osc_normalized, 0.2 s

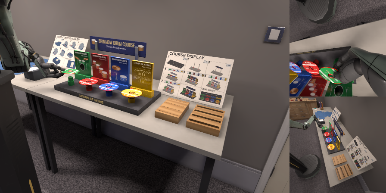R 665 72 121, 18 -98 -9, -1 9 -100, 0, tips 20 46 148, 31 62 150, 8 63 149, -13 51 68. Base. Camera -493 -425 485, 91 -4 -41, -2 -100 4

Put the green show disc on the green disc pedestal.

[0.015, 0.032, -0.085, -0.001, 0.017, 0.008, 1.00, 0.000, 0.000, 0.000, 0.000, 0.000, 0.000, 0.000, 0.000, 0.000, 0.000, 0.000, 0.000, 0.000, 0.000, 0.000]
